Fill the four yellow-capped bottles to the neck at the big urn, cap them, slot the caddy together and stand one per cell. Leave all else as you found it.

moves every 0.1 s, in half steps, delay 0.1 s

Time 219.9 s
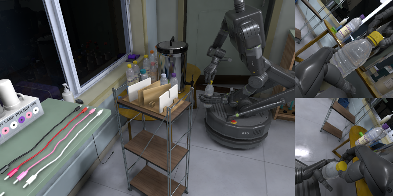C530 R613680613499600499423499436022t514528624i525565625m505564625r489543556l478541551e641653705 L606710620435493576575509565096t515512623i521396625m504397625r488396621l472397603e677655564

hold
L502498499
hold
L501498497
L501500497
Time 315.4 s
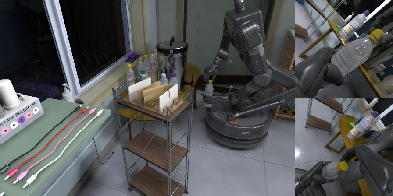C530 R613679613500600500408500461024t515528624i523567625m506568625r490543556l478542551e658659693 L607711620433503574574503567033t517480625i524422628m503443620r486439620l472408608e685652566

hold
R498498501
R497498499
hold
hold
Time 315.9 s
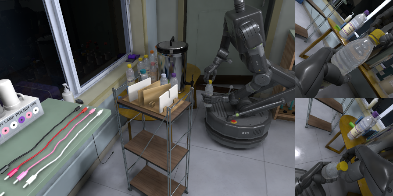C530 R613679613500600500408500461024t515528624i523567625m506568625r490543556l478542551e658659693 L607711620433503574575503567033t517480625i524422628m503443620r486439620l472408608e685652566

hold
Rt500506499i500497500m500496499
R500498500498492501500t499500500i500499500m500499500
R500498500500466500500t500499500i500501500m500501500
R499498503500436500500t500499500i500502500m500502500
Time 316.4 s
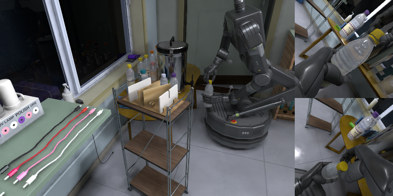C530 R613679613500600500409500459026t515527624i524567625m506568625r490543556l478542551e657659694 L607711620433502575575503567033t517480625i524422628m503443620r486439620l472408608e685652566

R499498503500406500500t500499500i500503500m500503500e406464579
R499500503500388500500t500498500i500503500m500503500
R501500502499378498500t500497500
R501500502499376498500t500497500i500501500r500499501l500499501
R500496500499376498500r500497503l500500503
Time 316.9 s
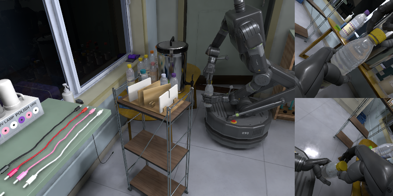C530 R613680613499600501461500408032t515524624i524571625m506572625r490543556l478542551e636650710 L607711620433502575575502567033t517480625i524422628m503443620r486439620l472408608e685652566

R500496500499376498500r500498506l501498505
R500496500501378497500l500499503e395436460
R500498500501378497500i500501500r500500503l501498504
R500498500499376498500r500500502
R500498500499378498500r500500502l501499503
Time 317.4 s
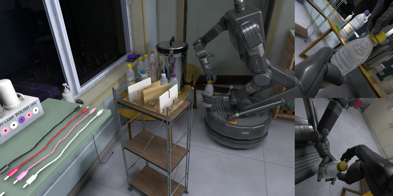C530 R612679613499600501558501419034t515522624i524571625m506572625r490540562l478540556e609634706 L607711620433502574575502567033t517480625i524422628m503443620r486439620l472408608e685652566

R502496499501388497500r500500502
R502496499501408497500r500500502
R502498499502444499500r500500502l500500501
R501498502500476500500
hold
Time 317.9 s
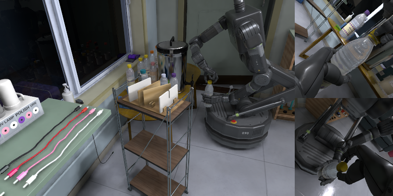C530 R613679613500600500599500488035t515522624i524572625m506572625r490540565l479539559e598627688 L607711620433502574575502567033t517480625i524422628m503443620r486439620l472408608e685652566

hold
hold
Rt500506500i500495500m500495500
Rt500511500i500489500m500489500
Rt500512500i500488500m500488500
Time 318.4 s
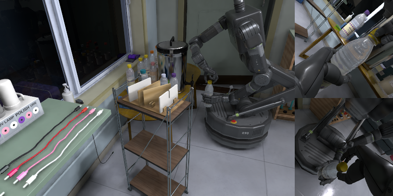C530 R612679613500600500600500490033t515523624i524571625m506571625r490540566l479539560e597626687 L607711620433502575575502567033t517480625i524422628m503443620r486439620l472408608e685652566

Rt500505498i500499499m500498498
Rt501519493i499497497m500494495r500501498l500501498
Rt503531487i498491495m499488493r500500497l501500497
R502500499500514500500t503531487i498487495m499485493r500500497l501501497
R502498499500540500500t503530488i498485496m499482493r500500497l501501497
